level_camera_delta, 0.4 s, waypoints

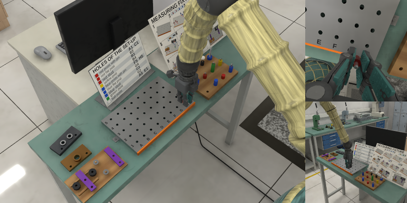R 105 1130 882, 0 100 1, 71 -1 71, 13. Camera 1212, -2 79 61, 100 3 0

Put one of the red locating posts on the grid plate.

R375500395500500500487
